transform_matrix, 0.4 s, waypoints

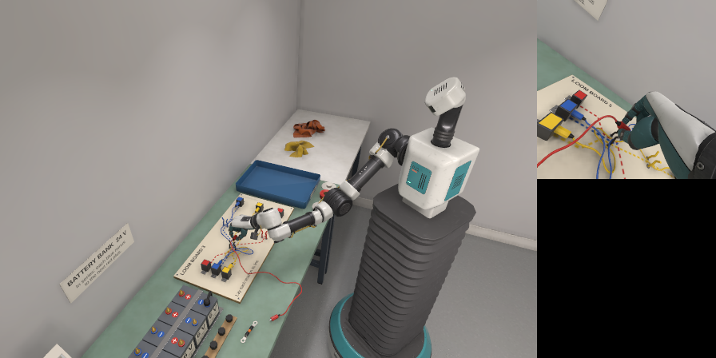R 661 -400 129, 19 -25 -95, 52 -79 32, 2, tips 15 35 124, 16 59 125, 6 45 63, -10 43 56, -22 42 51. Base. Camera 1113 568 1200, -44 -68 -58, -84 55 -1
matrix: 0.833 0.520 0.190 0.661 0.554 -0.793 -0.253 -0.400 0.019 0.316 -0.949 0.129; gripper: 0.002; thumb: 0.015 0.035 0.124; index: 0.016 0.059 0.125; middle: 0.006 0.045 0.063; ring: -0.010 0.043 0.056; little: -0.022 0.042 0.051
base: 0.000 0.000 0.000

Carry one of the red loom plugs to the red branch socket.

matrix: 0.829 0.522 0.202 0.668 0.558 -0.798 -0.228 -0.438 0.042 0.301 -0.953 0.095; gripper: 0.000; thumb: 0.017 0.052 0.118; index: 0.019 0.043 0.119; middle: 0.006 0.044 0.064; ring: -0.010 0.043 0.055; little: -0.021 0.041 0.052
base: 0.000 0.000 -0.001
